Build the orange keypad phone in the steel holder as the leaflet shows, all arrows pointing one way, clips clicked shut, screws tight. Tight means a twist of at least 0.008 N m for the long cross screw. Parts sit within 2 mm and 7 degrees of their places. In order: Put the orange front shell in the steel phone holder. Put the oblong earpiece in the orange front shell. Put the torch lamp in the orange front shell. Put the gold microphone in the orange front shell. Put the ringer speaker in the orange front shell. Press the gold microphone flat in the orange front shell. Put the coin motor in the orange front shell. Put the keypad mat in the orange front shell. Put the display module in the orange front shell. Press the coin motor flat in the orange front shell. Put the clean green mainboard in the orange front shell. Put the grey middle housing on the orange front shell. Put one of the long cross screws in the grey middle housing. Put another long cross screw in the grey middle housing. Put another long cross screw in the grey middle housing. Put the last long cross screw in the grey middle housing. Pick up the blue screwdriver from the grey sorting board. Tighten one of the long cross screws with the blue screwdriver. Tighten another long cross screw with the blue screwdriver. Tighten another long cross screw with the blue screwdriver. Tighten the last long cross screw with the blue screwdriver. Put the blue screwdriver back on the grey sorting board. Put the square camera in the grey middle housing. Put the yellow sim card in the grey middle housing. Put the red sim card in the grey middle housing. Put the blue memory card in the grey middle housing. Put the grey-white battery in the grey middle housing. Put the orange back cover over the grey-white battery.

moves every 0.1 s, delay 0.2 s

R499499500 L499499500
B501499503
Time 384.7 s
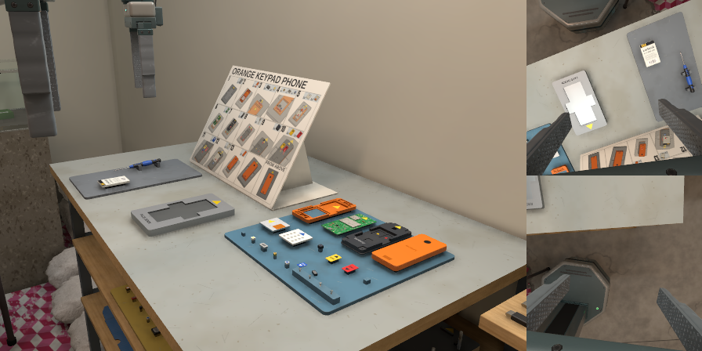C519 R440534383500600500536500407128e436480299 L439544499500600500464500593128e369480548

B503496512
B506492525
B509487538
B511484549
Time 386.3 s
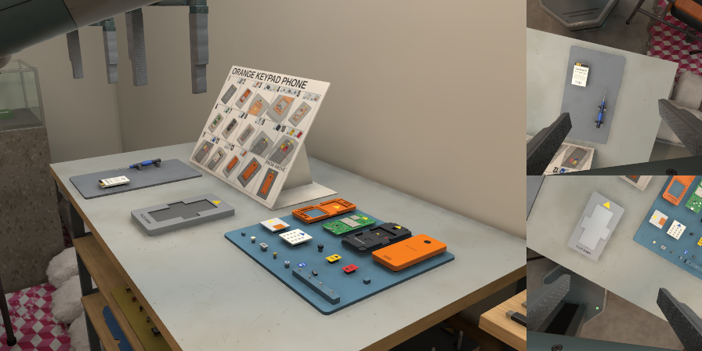C519 R462534451500600500584500445128e507480381 L394544545500600500416500554128e308480544

B504494519
hold
hold
hold
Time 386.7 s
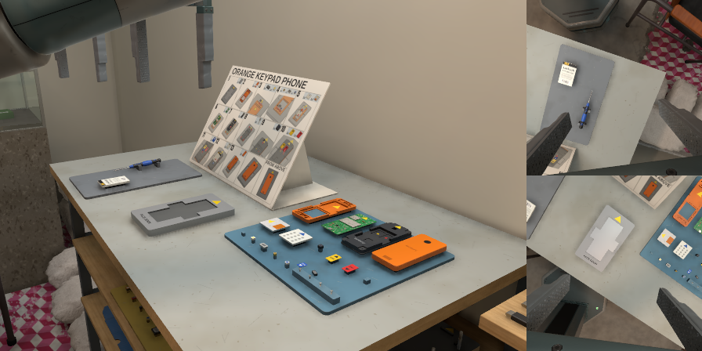C519 R462534459500600500587500451128e511480391 L387544547500600500413500549128e302480541

hold
hold
R508506496
R517513492500501500500
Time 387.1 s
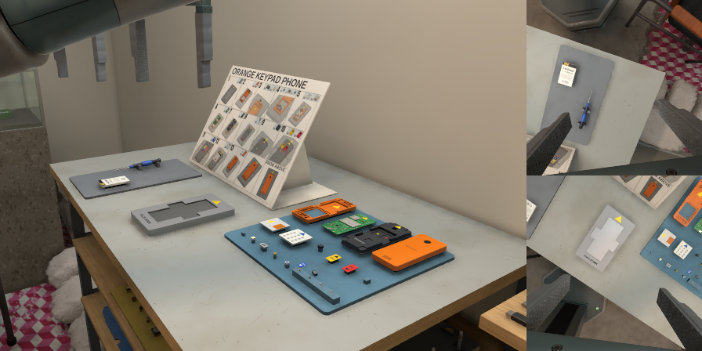C519 R462534459500600500587500451128e511480391 L387544547500600500413500549128e303480541

R529521486500504500500
R536527483500507500500
R543532481500510500500
R546535480500512499500e505527461
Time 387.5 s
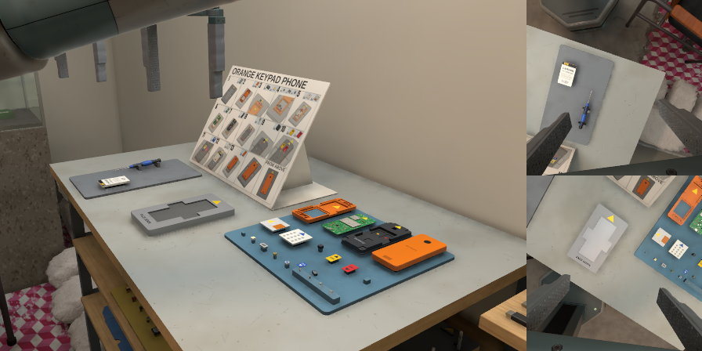C519 R470540455499600500585500447128e514486383 L387544547500600500413500549128e303480541

R548537480500513499500e503525459
R549537479500514499500
R549537479500514499500
R549536479500514499500
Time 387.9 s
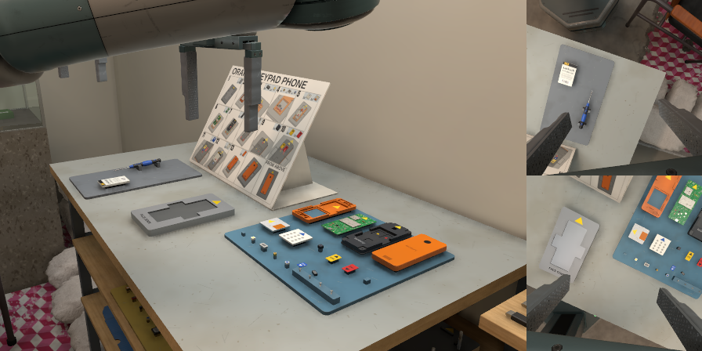C519 R487553449499600500576500435128e515496369 L388543547500600500413500549128e303480541

R549537479500513499500
R549536479500513499500
R547535480500512499500
R543532482500511499500
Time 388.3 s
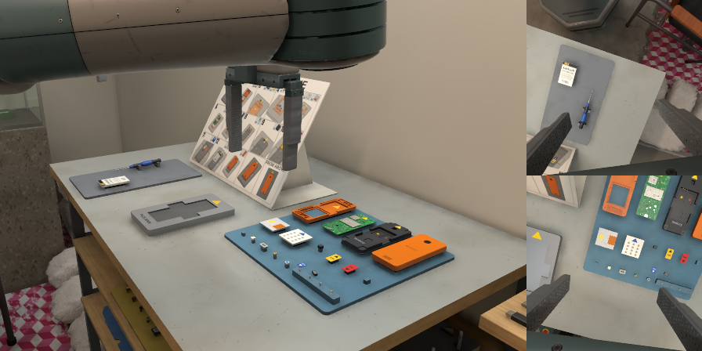C519 R505567441499600500564500423128e514504357 L388543547500600500413500549128e303480541

R536527485501508498500
R528520488
R517511492500502499500
hold
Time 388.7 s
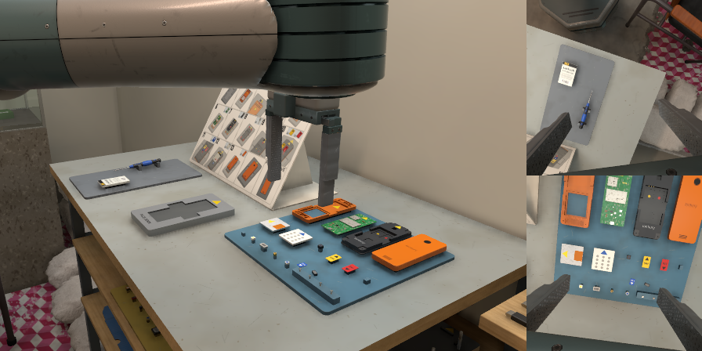C519 R518576436499600500556500417128e513507352 L388543547500600500413500549128e303480541

R501500499
R499499500500500499500
hold
hold
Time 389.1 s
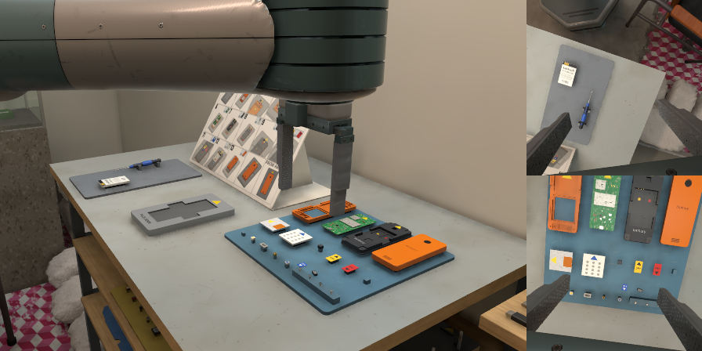C519 R521579435500600500555500417128e513508350 L388544547500600500413500549128e303480541

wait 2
R497498500
R497497500
R497497500
hold
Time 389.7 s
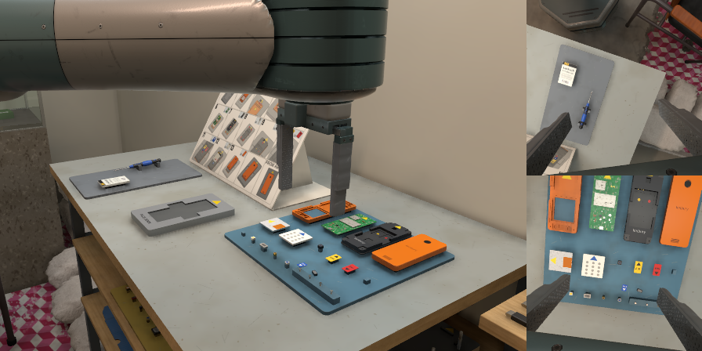C519 R521579435500600500555500417128e513508350 L388544547500600500413500549128e303480541

hold
R501492507
R504487516500500500492e504490517
R508485530e507487531
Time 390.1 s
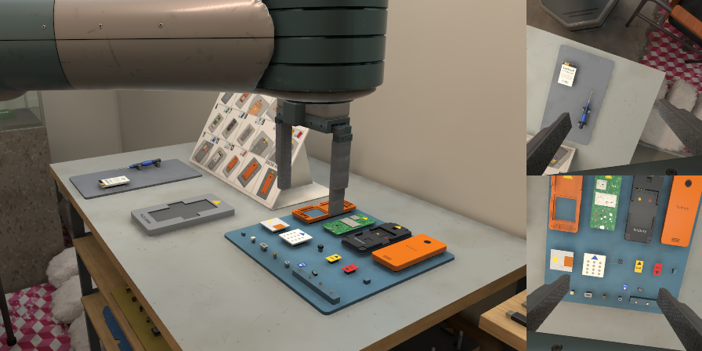C519 R521578435500600500555500417128e513508351 L388543547500600500413500549128e303480541

R511489540500500500479e508487542
R514493550e509492554
R516497555500500500486e507493558
R517501558
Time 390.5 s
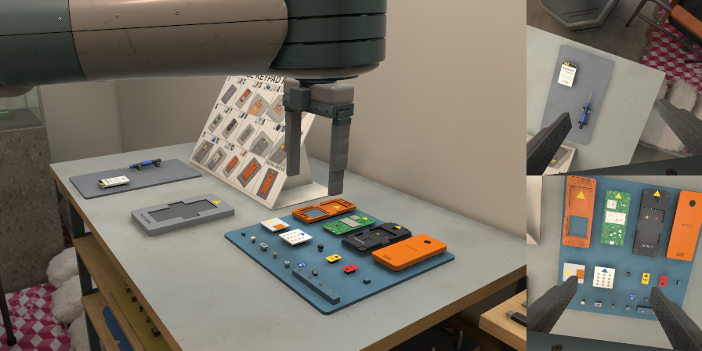C519 R525574448500600500555500417105e515504364 L388544547500600500413500549128e303481541

R517507557501500499485
R515517553
R512530545501500499492
R509539531
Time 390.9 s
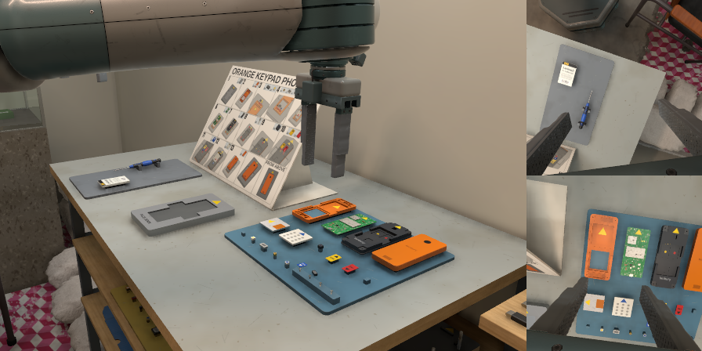C519 R531576468499600500555500417076e516503384 L388544547500600500413500549128e303480541

R505542517
R502538506
R500530501
R499518500501500499500e500506505
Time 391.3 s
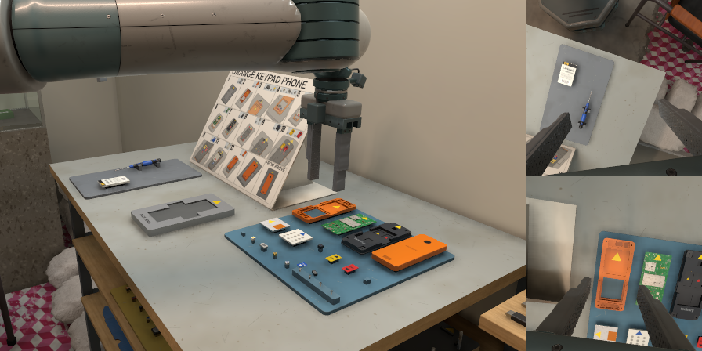C519 R534590477499600500555500417068e516509394 L388544547500600500413500549128e303480541

R499507500
hold
hold
hold
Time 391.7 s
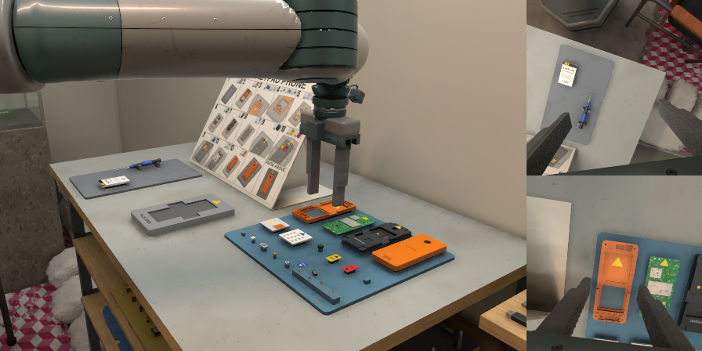C519 R534595477500600500555500417068e516510395 L388543547500600500413500549128e302480541

R499506499
R499513499
R499517499
R499515500
R499509500
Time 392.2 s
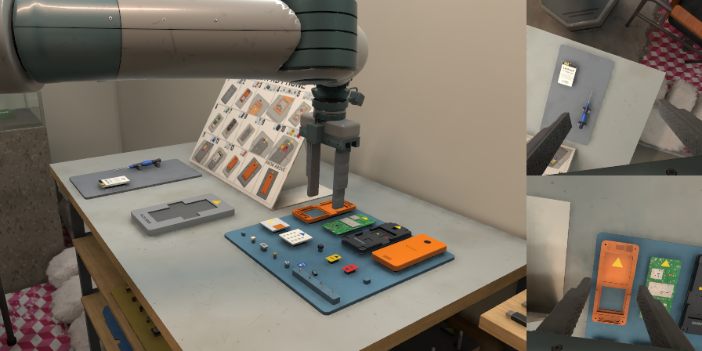C519 R534598477500600500555500417068e515512395 L388544547500600500413500549128e302480541

hold
hold
hold
R499498499500500500495
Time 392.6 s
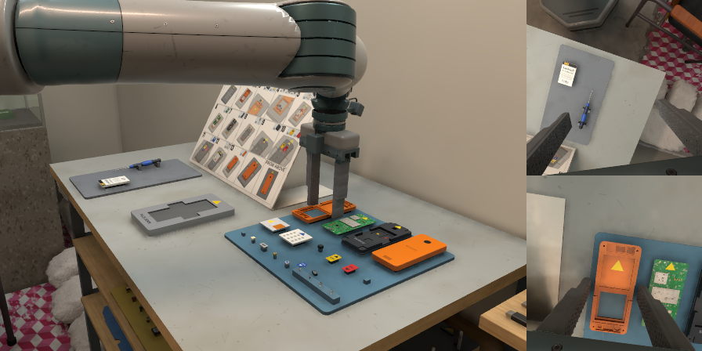C519 R534602477500600500555500417068e515513396 L388544547500600500413500549128e303480541

hold
R499498499500500500495
hold
R498499500500500499495
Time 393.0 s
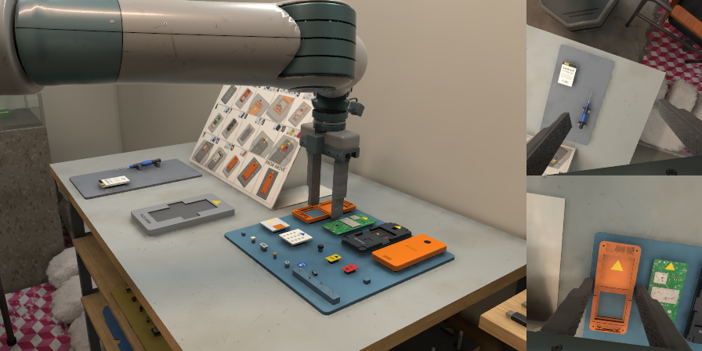C519 R534602477500600500555500417058e515513396 L388543547500600500413500549128e303480541

hold
R498499500500500500495
hold
hold
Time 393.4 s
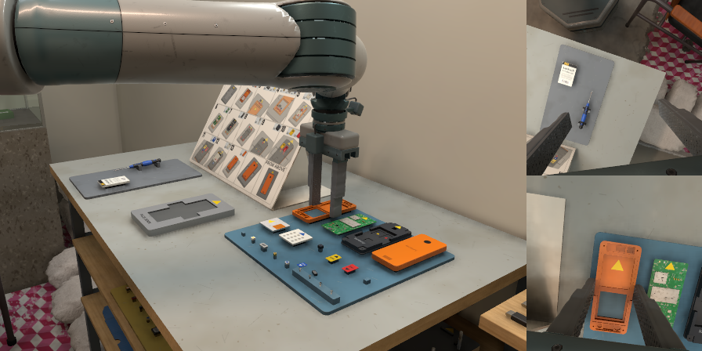C519 R534602477500600500555500417056e515513396 L388543547500600500413500549128e303480541

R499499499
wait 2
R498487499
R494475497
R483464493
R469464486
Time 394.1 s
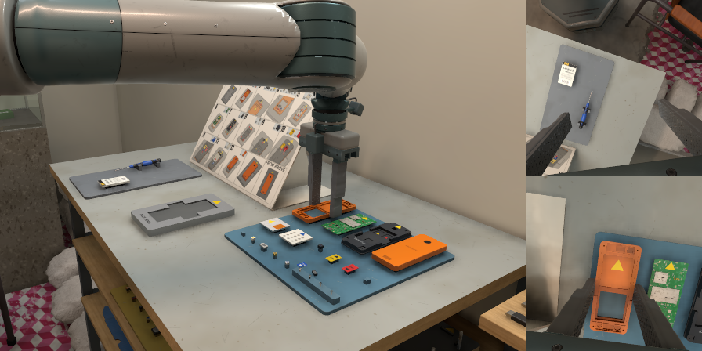C519 R534601477500600500555500417056e515513395 L388544547500600500413500549128e303480541

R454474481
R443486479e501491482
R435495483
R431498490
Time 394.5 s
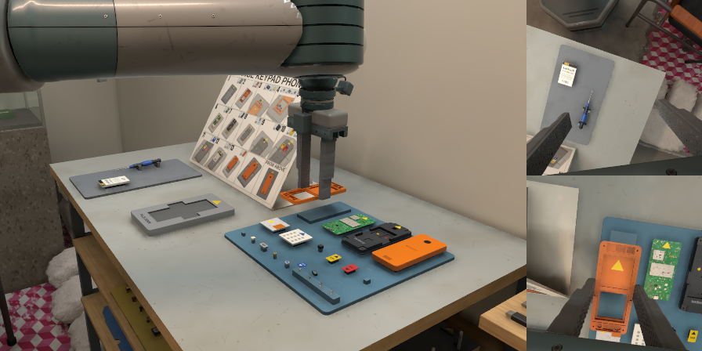C519 R523589472501600501555500417056e516507386 L388543547500600500413500549128e302480541

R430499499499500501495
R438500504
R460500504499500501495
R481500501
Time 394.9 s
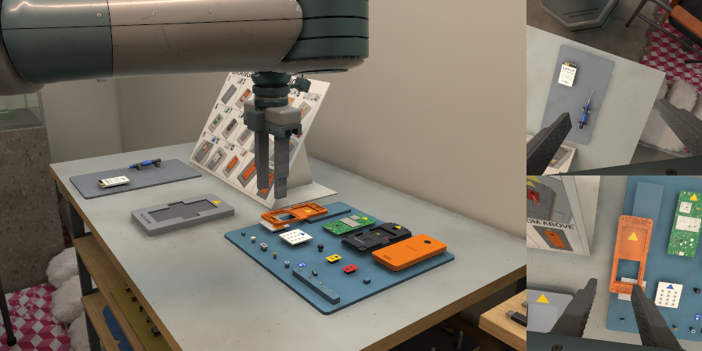C519 R503589469501600501555500417046e516507386 L388543547500600500413500549128e303481541

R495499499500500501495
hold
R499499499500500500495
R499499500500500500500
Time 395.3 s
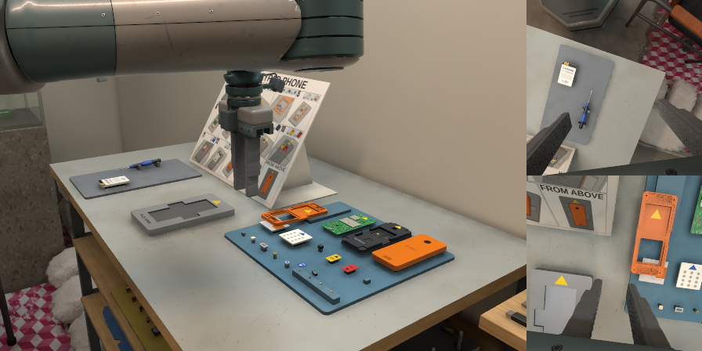C519 R493589470500600500555500417036e516507389 L388544547500600500413500549128e303481541

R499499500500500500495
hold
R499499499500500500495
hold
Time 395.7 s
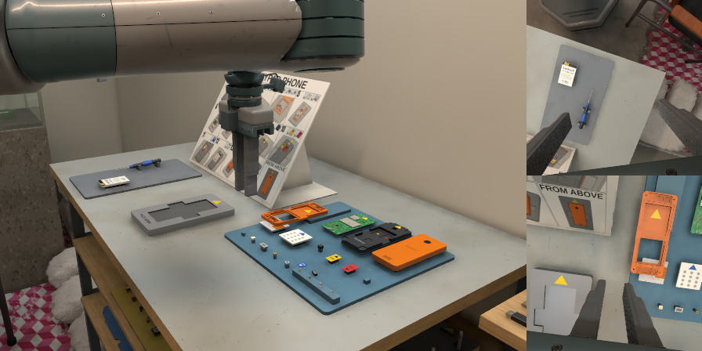C519 R493589470500600500555500417026e516507389 L388544547500600500413500549128e303481541

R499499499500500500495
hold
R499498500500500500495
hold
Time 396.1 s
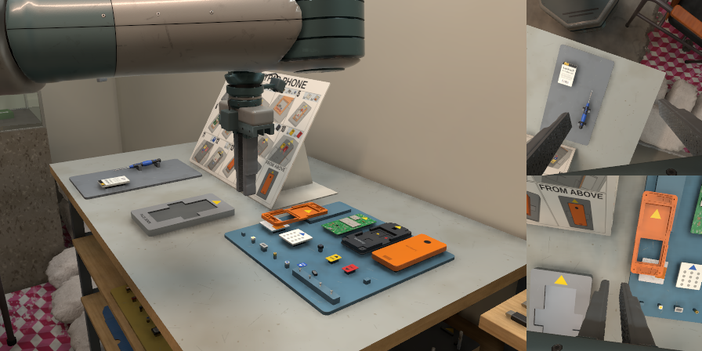C519 R493589470500600500555500417016e516507389 L388543547500600500413500549128e303481541

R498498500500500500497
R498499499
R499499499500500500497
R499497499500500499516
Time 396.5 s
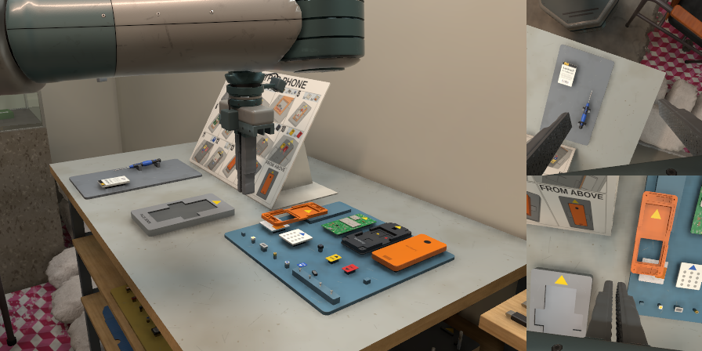C519 R493589470500600500555500417006e516507389 L388544547500600500413500549128e303481541

R499491499
R499483500500500500540
R499475500500500500540
R499472500500500500540
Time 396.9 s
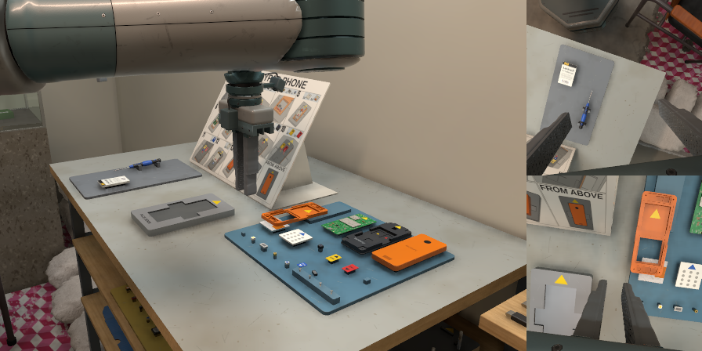C519 R493587470501600500555500417037e516506389 L388544547500600500413500549128e303481541

R499473499500500500538
R498478499
R499487499
hold
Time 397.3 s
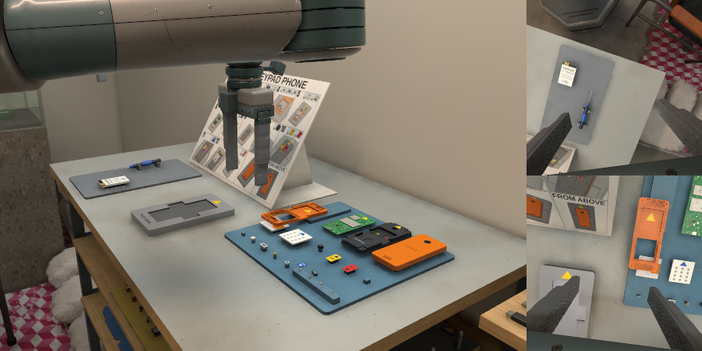C519 R493578470500600500555500417100e516503388 L388543547500600500413500549128e303481541

R499498500
hold
hold
hold
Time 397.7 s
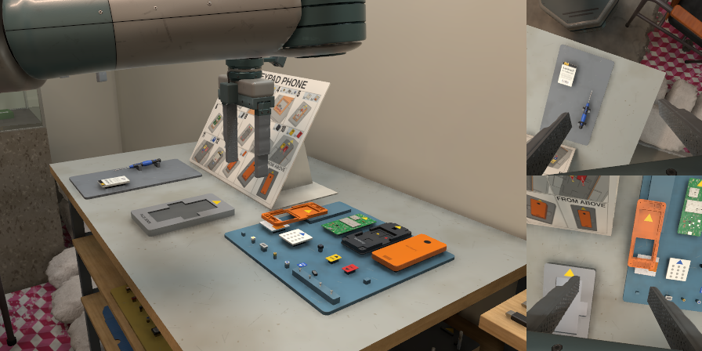C519 R493576470500600500555500417100e516502388 L388544547500600500413500549128e303481541

hold
R499499498
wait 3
R500499499
R508503500
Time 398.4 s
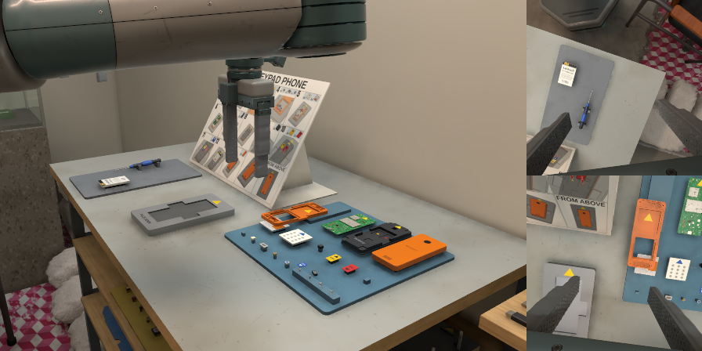C519 R493576470500600500555500417100e516502388 L388543547500600500413500549128e303481541

R518507500500500500489
R530512500
R538516500500501500489e501507496
R544521501e501509498
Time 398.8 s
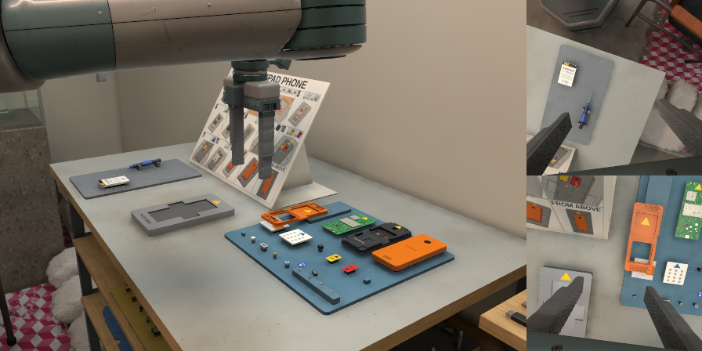C519 R498578470500600500555500417089e516504387 L388544547500600500413500549128e303481541

R545525501500501499490e500508503
R539530501
R530531501
R518528501501500499500
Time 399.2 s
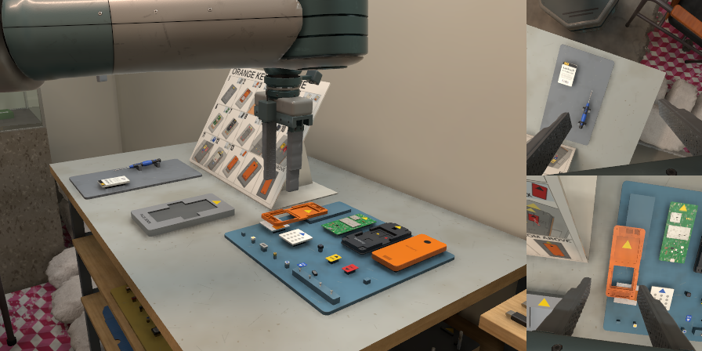C519 R514588470499600499554500416068e516507386 L388544547500600500413500549128e303481541

R508524499
R502516499
hold
R499501500
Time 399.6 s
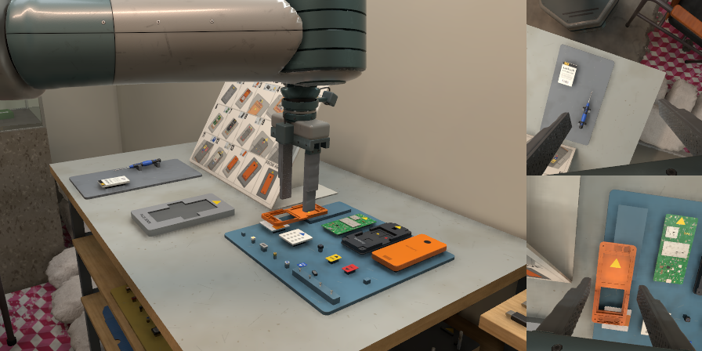C519 R519597470500600500554500416068e516511387 L388543547500600500413500549128e303481541

hold
hold
R498505500500499500500
R498512500500498500500
R498516500
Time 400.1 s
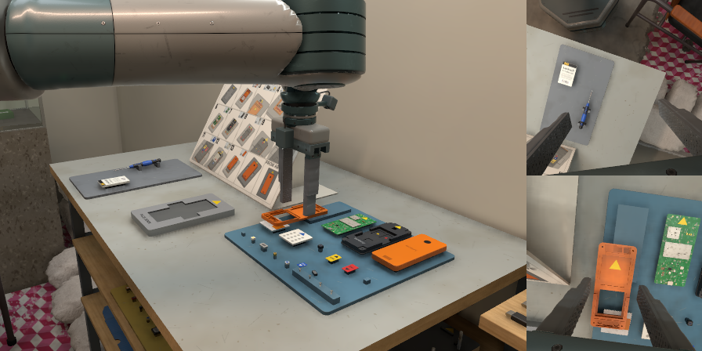C519 R519597471500600500554500416068e516511387 L388544547500600500413500549128e303481541

R498514500
R498509500
hold
hold
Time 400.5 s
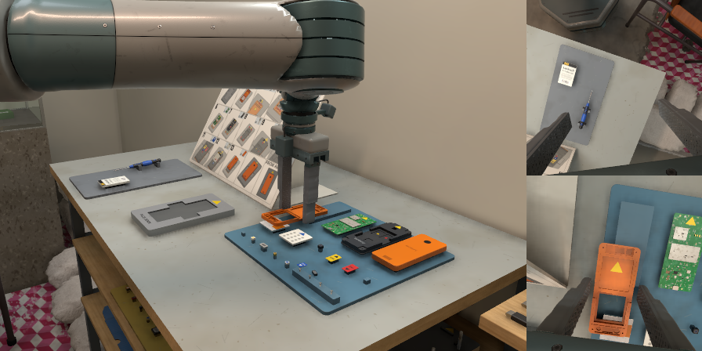C519 R519602471500600500556500417068e516513388 L388543547500600500413500549128e303481541

hold
R499498499
R499491499
R498485499
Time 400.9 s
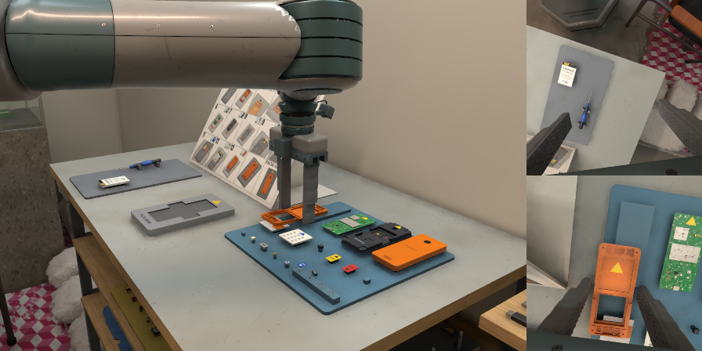C519 R519602471501600500556499417068e516513389 L387544547500600500413500549128e303481541

R498482499
R498487499
hold
R499497500
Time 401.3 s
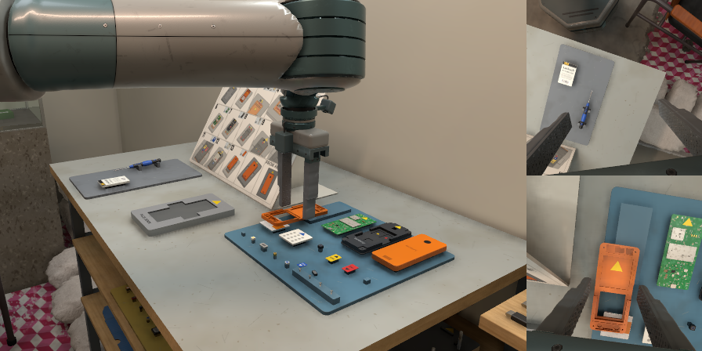C519 R519598471500600500556500417068e516511387 L388543547500600500413500549128e303481541

hold
hold
R499506499
R499512499
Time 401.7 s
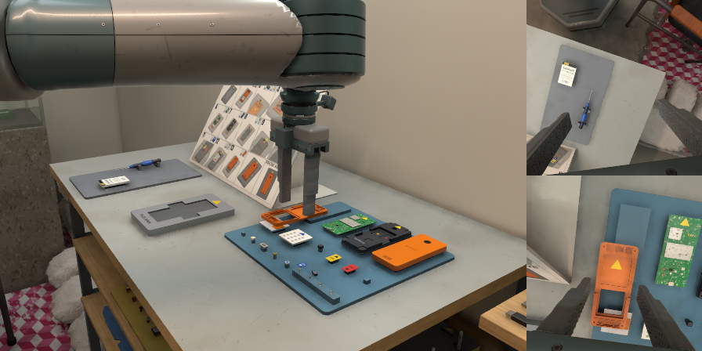C519 R519597471500600500556500417068e516511387 L388544547500600500413500549128e303481541

R499517499
R499515500
hold
hold
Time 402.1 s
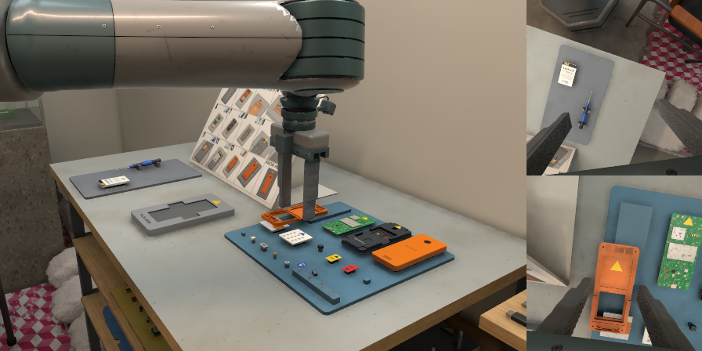C519 R519602471500600500556500417068e516513388 L388543547500600500413500549128e303481541

hold
R499504499
hold
R499503499501499501500
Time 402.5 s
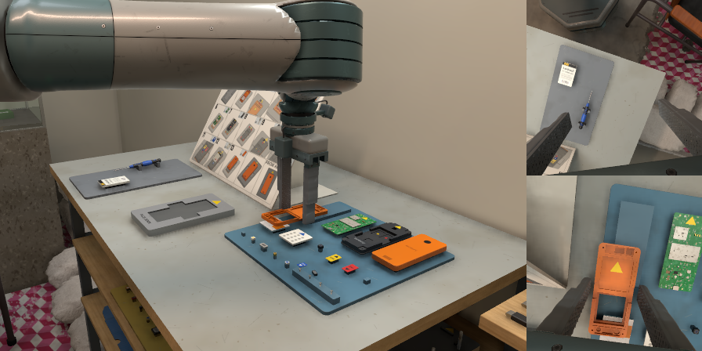C519 R519602471501600500556499417068e516513388 L387543547500600500413500549128e303481541

R499498500
R499491500e501493501
R499485500e500491500
R499482499e500492500
R498487498
